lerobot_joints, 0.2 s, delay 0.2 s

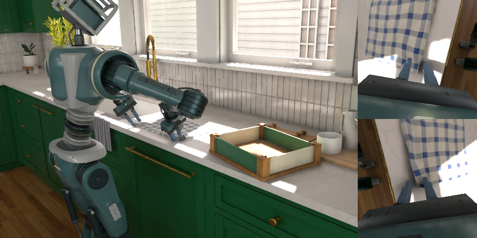R joints 52 68 -83 135 -139 53 -17, 362 -168 26, 40 34 -85, 90 -1 43, 30. L joints 64 66 -96 134 -139 51 -14, 369 161 25, 39 -34 -85, -90 2 -43, 30. Torso joints 486. Base. Camera -622 -1368 545, 62 74 -27, 76 -65 -4
{"right_j1.pos": 51.6, "right_j2.pos": 67.6, "right_j3.pos": -83.2, "right_j4.pos": 135.1, "right_j5.pos": -139.5, "right_j6.pos": 53.2, "right_j7.pos": -17.3, "right_grip.pos": 28, "left_j1.pos": 64.4, "left_j2.pos": 65.5, "left_j3.pos": -96.3, "left_j4.pos": 133.7, "left_j5.pos": -139.1, "left_j6.pos": 50.7, "left_j7.pos": -14.3, "left_grip.pos": 28, "t1.pos": 486.1, "forward.pos": 0.0, "left.pos": 0.0, "turn_left.pos": 0.0}

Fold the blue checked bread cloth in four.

{"right_j1.pos": 55.1, "right_j2.pos": 68.0, "right_j3.pos": -81.9, "right_j4.pos": 135.5, "right_j5.pos": -131.6, "right_j6.pos": 55.8, "right_j7.pos": -19.9, "right_grip.pos": 28, "left_j1.pos": 68.2, "left_j2.pos": 65.7, "left_j3.pos": -95.2, "left_j4.pos": 133.7, "left_j5.pos": -130.5, "left_j6.pos": 53.1, "left_j7.pos": -17.7, "left_grip.pos": 27, "t1.pos": 486.3, "forward.pos": 0.0, "left.pos": 0.0, "turn_left.pos": 0.0}
